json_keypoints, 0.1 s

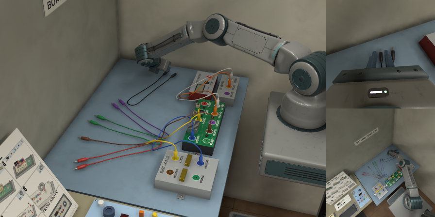R 630 -434 36, -20 -74 -65, -96 27 -1, 22. Base. Camera 215 1172 1008, 21 -78 -58, -96 -26 1
{"arm": {"points": [654.7, -346.1, 113.9, 650.5, -440.2, 36.6, 609.8, -428.6, 36.3]}, "base": [0.0, 0.0, 0.000]}

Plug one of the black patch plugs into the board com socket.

{"arm": {"points": [655.7, -345.7, 96.5, 651.5, -439.8, 19.2, 610.8, -428.2, 18.9]}}
